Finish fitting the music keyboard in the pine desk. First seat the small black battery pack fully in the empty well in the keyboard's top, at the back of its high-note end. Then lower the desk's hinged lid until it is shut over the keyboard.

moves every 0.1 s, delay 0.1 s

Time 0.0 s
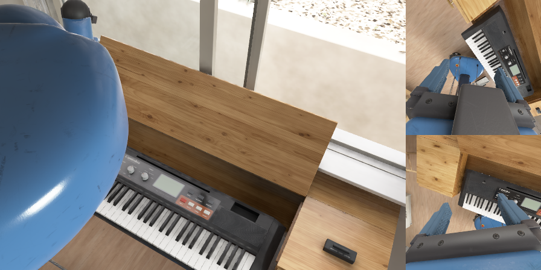C549 R406687483483597519598518497094e433660399 L360679459500600500596500527094e351645384

hold
R507500499500502500500
R517501498500505499497
R530502497501508499500
R541504496501511499494
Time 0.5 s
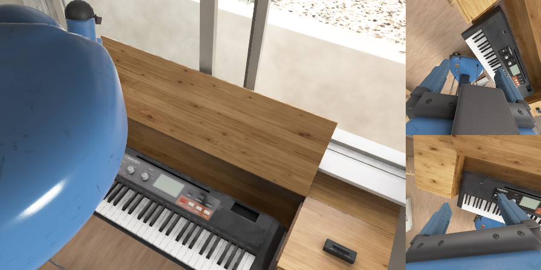C549 R411687483485597520598517492094e434661399 L360679460500600500596500527094e351645384

R549505495501514498500
R553505493501515498500
R554504491501515498500 L500499499
R554505491500515498495
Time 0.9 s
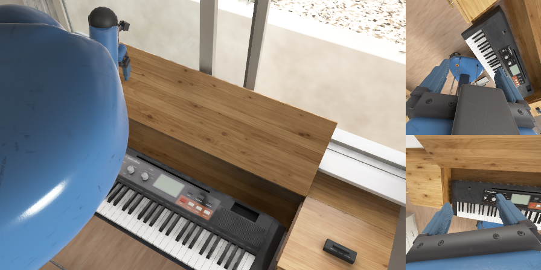C549 R433689480492597524595515472088e442666394 L360679460500600500596500527094e351645384

R553505489500514498500
R553504488501514497500 L500500500
R552504486501514497500
R552504485500514497495
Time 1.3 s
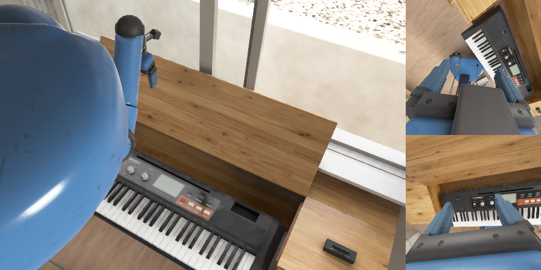C549 R457691475500596526587513452083e450669388 L360679459500600500596500527094e351645384

R553505484500514497500
R552504483500514498500
R551504482500514498500
R551504481500514497496
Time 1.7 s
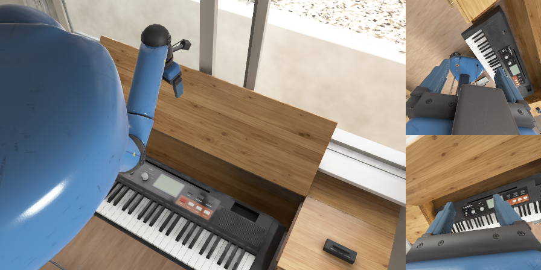C549 R480693467509596525575511434078e457672383 L360679459500600500596500527094e351645384

R550504479500513497500
R550504479501513497497
R549504478501513497500
R549504476500513497500
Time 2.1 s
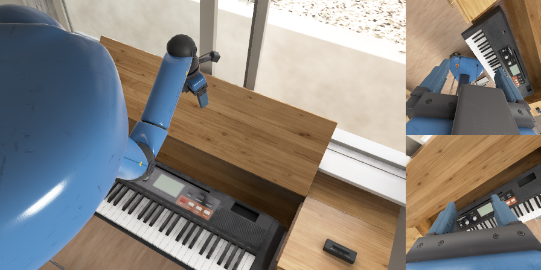C549 R502695458518596524560509421071e462674378 L360679459500600500596500527094e351645384

R548504474499513497500
R548503474500513497496
R547503473500513497500
R546504471500513497497
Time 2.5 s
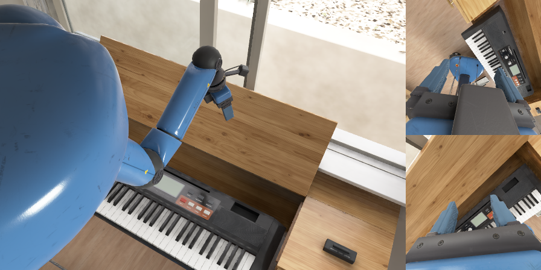C549 R523697446525595519543507410067e468674374 L360679459500600500596500527094e351645384

R546504470500513497500
R545503470499513497500
R545503469499513497500
R544503468500512497496
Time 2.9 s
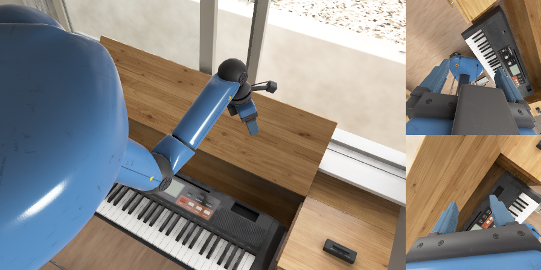C549 R543699433532594513525504403064e474674370 L360679459500600500596500527094e351645384

R543503466500512497500
R542503465499512497497
R541503464499513497500
R541503464499513497500
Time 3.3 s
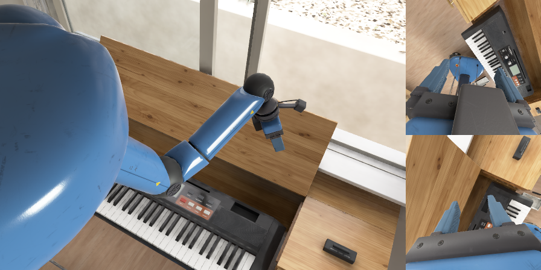C549 R562701417537593505507503400057e480673367 L360679459500600500596500527094e351645384

R540503463499512497500
R539503462499512497496
R538503461499512497500
R537503460499512497497
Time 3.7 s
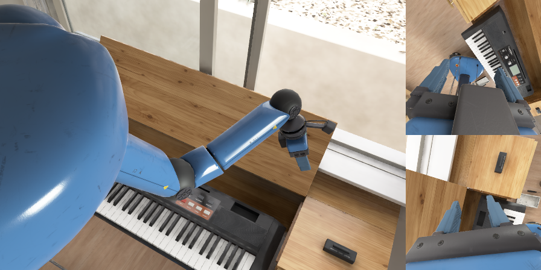C549 R580702400541591497488502401053e488670364 L360679459500600500596500527094e351645384

R536503459499513497500
R535502459499513497500
R534502458498512497500
R533503457498512498496
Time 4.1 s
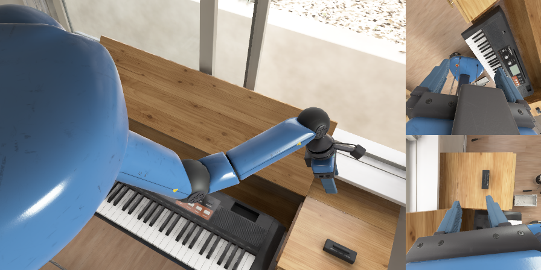C549 R595704382543589487469501405050e496666360 L360679459500600500596500527094e351645384

R530503459498512498500
R526502462499510497500
R520501470499508498500
R514501479499506499500
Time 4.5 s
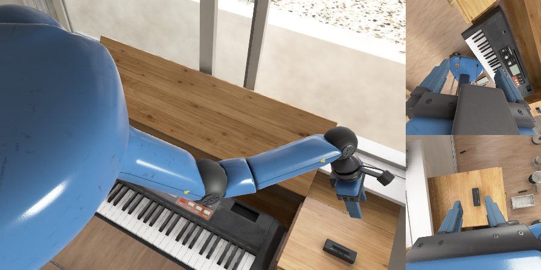C549 R608705364543588478454500411046e505661356 L360679459500600500596500527094e351645384

R508500489499503499500
R502500495
hold
hold
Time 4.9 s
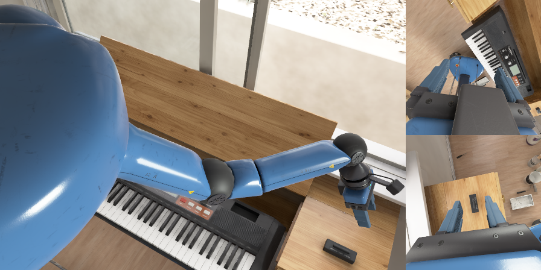C549 R611706360542587475450500413046e508658355 L360679459500600500596500527094e351645384

hold
R500501500 L500501499
R500506500e500506500 L500506499e500506500
R500512500e500513500 L500512500e500513500
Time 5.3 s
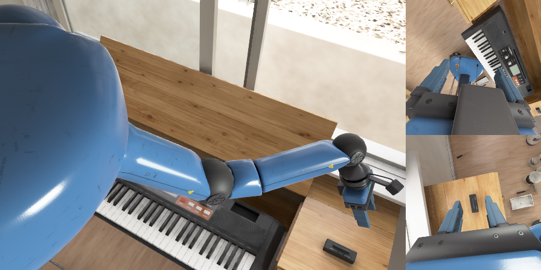C549 R611706360543587475450500413046e508658354 L360679459500600500596500527094e351645384

R500518500e500519500 L500518500e500518500
R500522501e500520500 L500522501e500521500
R500526500e500521500 L500526500e500523499
R500523500e500521500 L500524499e500522499
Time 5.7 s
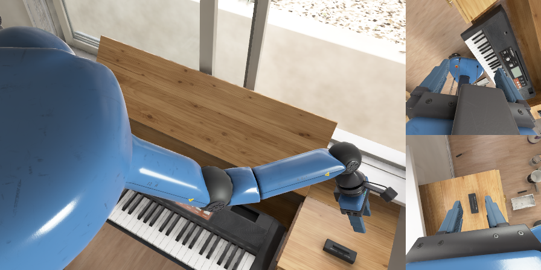C549 R610715360542587475450500413046e508665355 L360688460500600500596500527094e351652384

R500520499e500520500 L500520499e500521500
R500519500e500520500 L500519500e500520500
R500520500e500521500 L499520500e500520500
R500520500e500521500 L499520500e500521500
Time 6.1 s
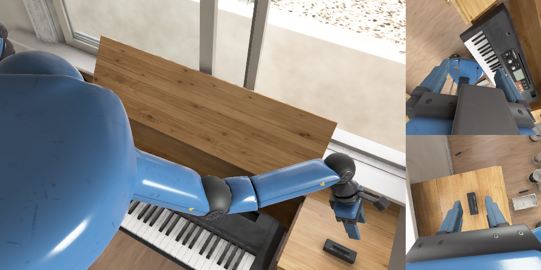C549 R611725360543587475450500413046e508675355 L360698459500600500596500527094e351662384

R500520500e500521500 L500520500e500521500
R500519500e500521500 L500520500e500521500
R500520499e500521500 L500521500e500521500
R500521499e500521500 L500521499e500521500
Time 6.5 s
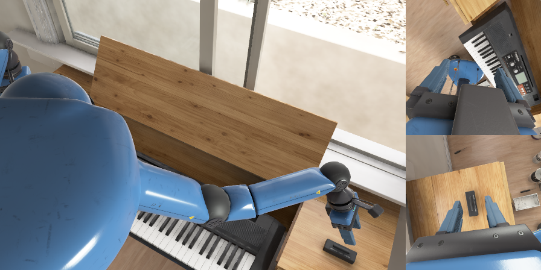C549 R611734360543587475450500413046e508684355 L360707460500600500596500527094e351671384

R500521500e500521500 L500520499e500521500
R500521500e500521500 L500520500e500521500
R500520500e500521500 L500520500e500521500
R500517500e500521500 L500518500e500520500
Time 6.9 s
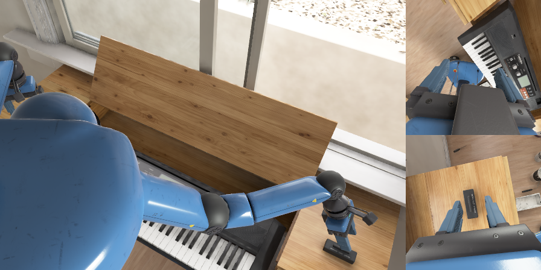C549 R611744360543587475450500413046e508693355 L360716459500600500596500527094e351680384

R500512500e500519500 L500513500e500517501
R500506500e500511500 L500506500e500510501
hold
hold
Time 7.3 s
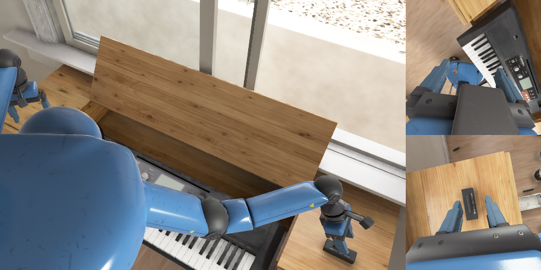C549 R611748360543587475450500413046e508701355 L360721460500600500596500527094e351688384

hold
hold
R500502500500500500493
R502508502
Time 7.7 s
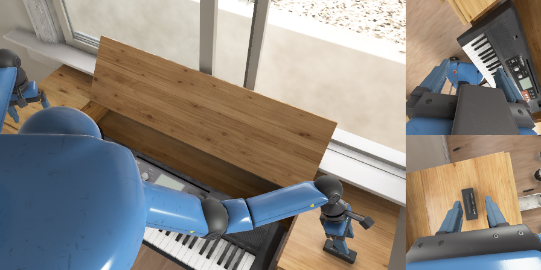C549 R611748360543587475450500413046e508701355 L360721459500600500596500527094e351687384

R504515504500500500483
R507522506500499500500
R508526506500499500495
R506523505
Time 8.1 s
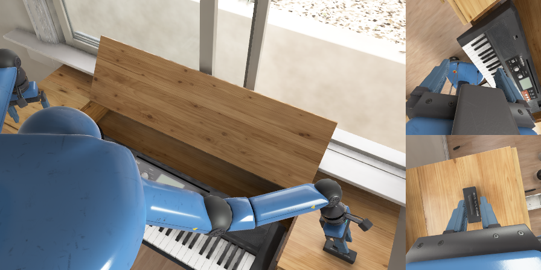C549 R613756362542587475451499413024e510698356 L360721459500600500596500527094e351687384

R504519503
R503515501
R502512499
R501507499
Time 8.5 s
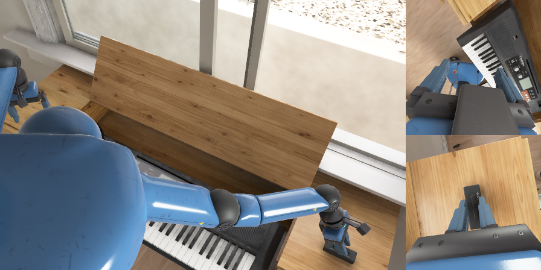C549 R615764363543587475451499413024e515693357 L360721460500600500596500527094e351687384

hold
hold
R500501500500499500476
hold
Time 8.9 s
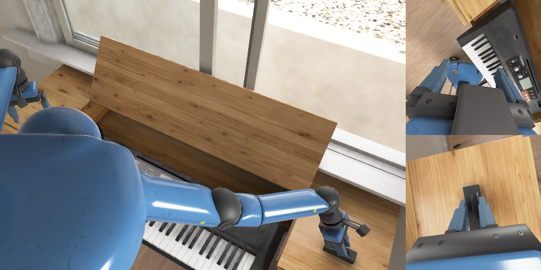C549 R615765363543587476451500413024e516692357 L360721459500600500596500527094e351687384

hold
hold
hold
hold
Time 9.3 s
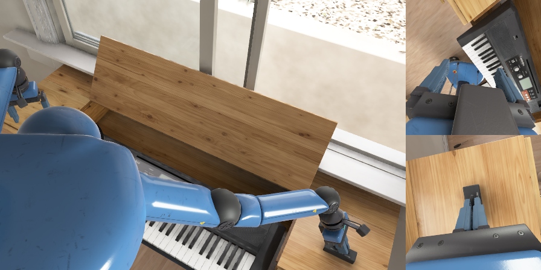C549 R615765363543587476452500412007e515692357 L360721459500600500596500527094e351687384

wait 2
R494494504500501500500
R487486509
R478481516
R469482522
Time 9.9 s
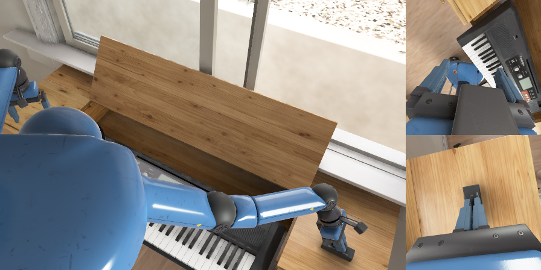C549 R613762365543587476451500413007e511697357 L360721459500600500596500527094e351687384

R462489527500501500500
R458496530
R457499531
R457500531
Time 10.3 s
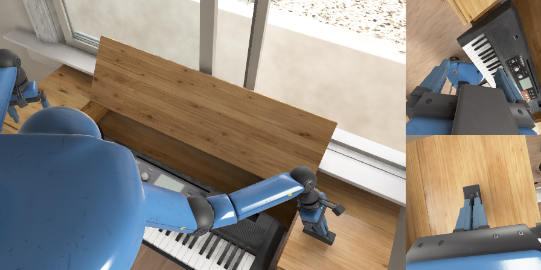C549 R597758376543587476450500413007e498708360 L360721459500600500596500527094e351687384

R458501530500501500500
R458502530
R457505531
R458509531
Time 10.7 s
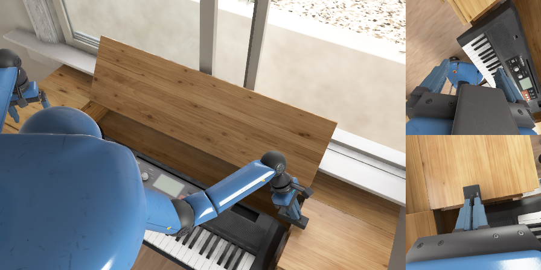C549 R578758390543587475450500414007e485714363 L360721460500600500596500527094e351687384

R459515529
R461519528500501500500
R466520525
R471519520
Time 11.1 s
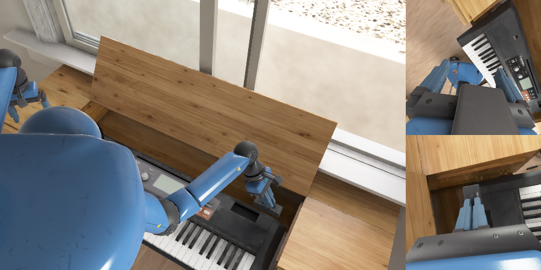C549 R561764403543587475449500414007e476718365 L360721460500600500596500527094e351687384

R479515515
R486510510
R492504505
hold
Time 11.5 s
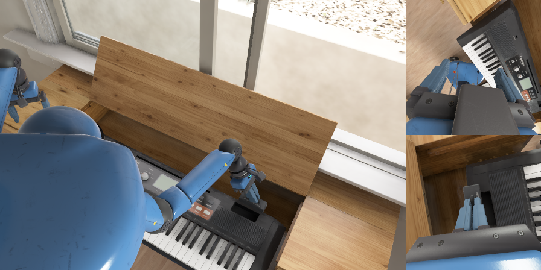C549 R551771411543587475449500414007e472719366 L360721460500600500596500527094e351687384

hold
hold
R495503494
R489507489500499500500
R488510488
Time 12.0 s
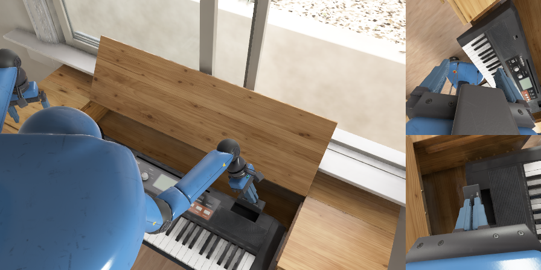C549 R549772410542587475449500414007e471719365 L360721460500600500596500527094e351687384

R491511491500499500500 L499499499
R495512495
R497514497
R499513499
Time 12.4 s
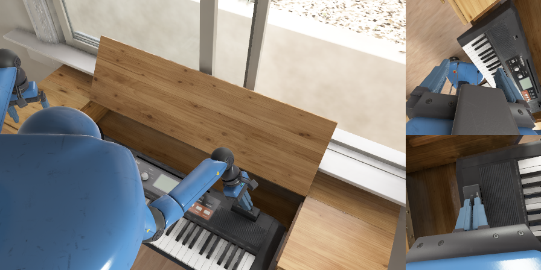C549 R545778406543587475450500413007e467722361 L360721459500600500596500527094e351687384

R500512500
R500510501
R499510500
R499514499
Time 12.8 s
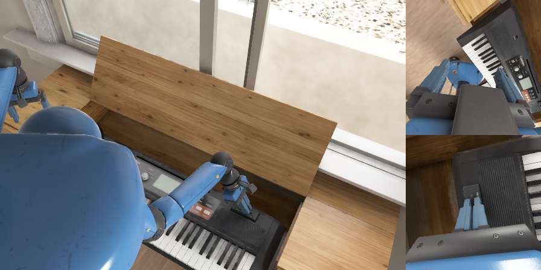C549 R545782406543587475450500413007e467721362 L360721459500600500596500527094e351687384

R500515499
hold
R499509499
hold
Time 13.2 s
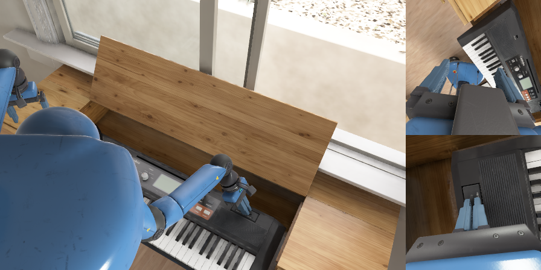C549 R545785406543587476450501413007e467721362 L360721459500600500596500527094e351687384

hold
R499505499
R500502499499500501517
R499501499
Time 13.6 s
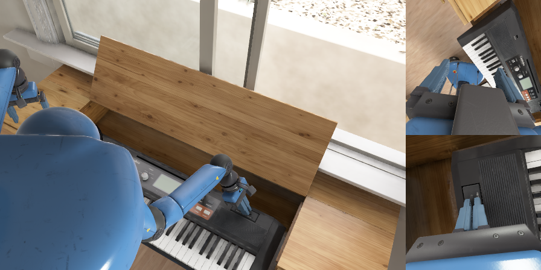C549 R545785406543587475450500413007e467721362 L360721459500600500596500527094e351687384

hold
hold
R500501500
hold
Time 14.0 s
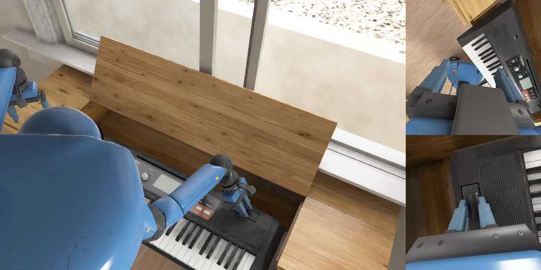C549 R545785406543587475450500413024e467721362 L360721459500600500596500527094e351687384

R501499501500500500504
R500490501501500500500
R497478503502500500512
R491469512505499501500
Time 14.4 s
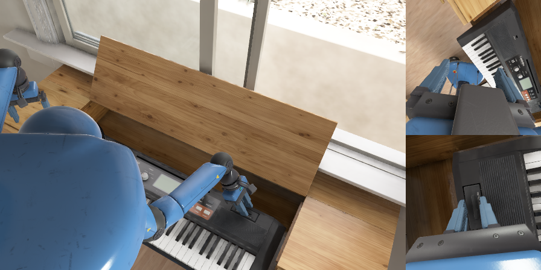C549 R545782406543587476450500413035e467721362 L360721460500600500596500527094e351687384

R485465523508498502514
R481463530510498503500
R479463534512497503515
R478463536512497503500
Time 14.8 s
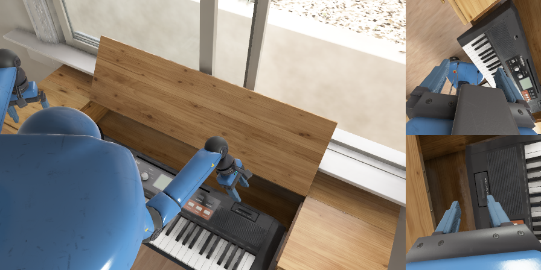C549 R538766417541591489453510413061e465722361 L360721459500600500596500527094e351687384

R477464537511498503505
R476466539510498503500
R475468540509498503500
R474471540508498503500
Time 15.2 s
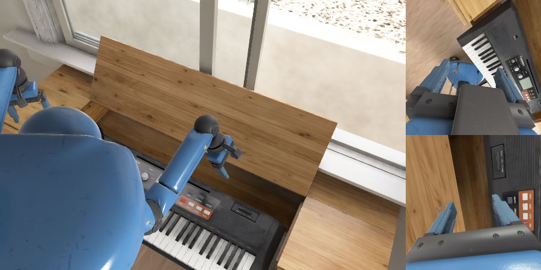C549 R528751434537593506455523414073e464721366 L360721459500600500596500527094e351687384

R474472541507499502505
R474473541507499502500
R473474542507498502503
R473474541507498502500
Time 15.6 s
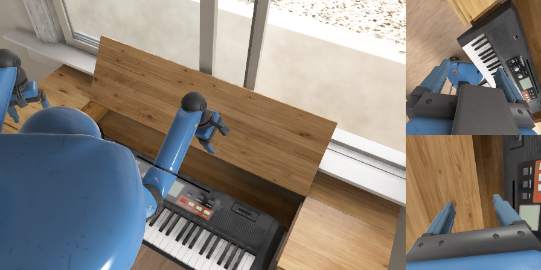C549 R517739453534592516456531416081e465717375 L360721459500600500596500527094e351687384

R473473541507499502503
R473473541507499502500
R473473542507498502503
R473473542507498502500
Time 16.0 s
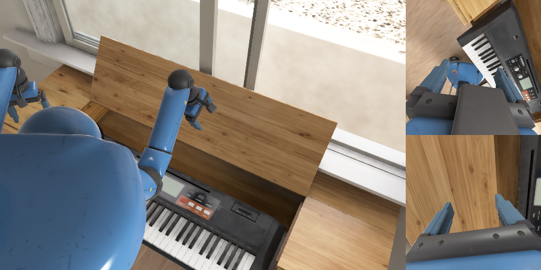C549 R505727471532591527457539418087e464711387 L360721459500600500596500527094e351687384

R472473541507499502500
R472473541507499502500
R473473541507498501505
R473474541507498501500
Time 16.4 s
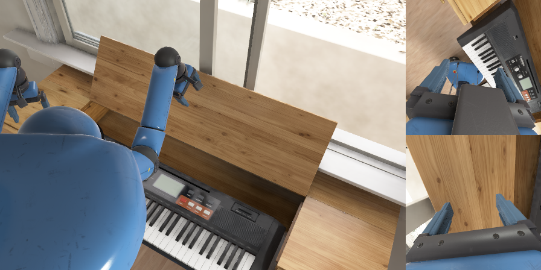C549 R493715490529589536458546422092e461703399 L360721459500600500596500527094e351687384

R474477541507498502500
R480491537506499502500
R488507531505499501500
R496516520
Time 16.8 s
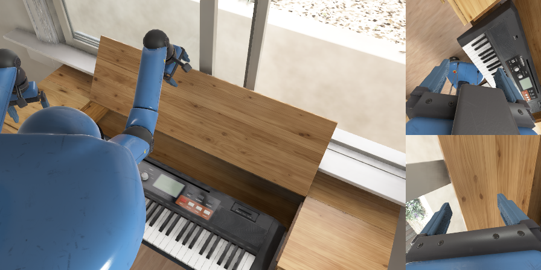C549 R483709507526586545458552425092e457693409 L360721459500600500596500527094e351687384

R501517509
R502511502
hold
hold
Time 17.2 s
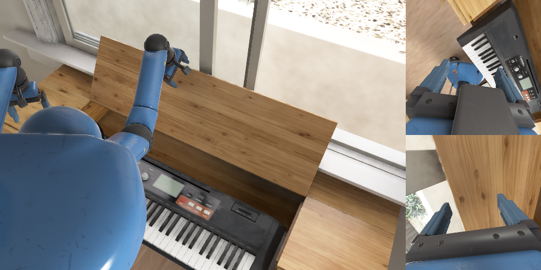C549 R483715512526585546459553426092e457692410 L360721459500600500596500527094e351687384

hold
R501506503
R502512506
R503513506
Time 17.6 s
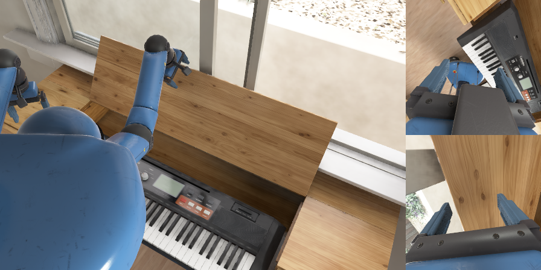C549 R483716512526585546459553426092e457692410 L360721459500600500596500527094e351687384

R502511504
R498506497
R494500489
R491493483498500501500
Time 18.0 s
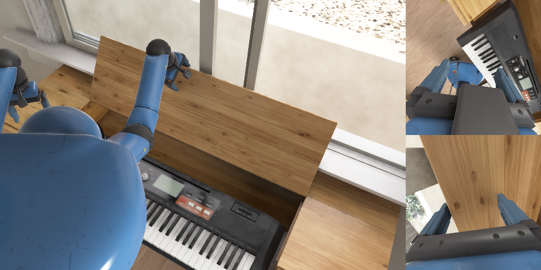C549 R484720513526585547459553426093e457692410 L360721460500600500596500527094e351687384

R487489476497500502500
R484487470497500502500
R482487467497500502485
R482490467497500501500 L500499499
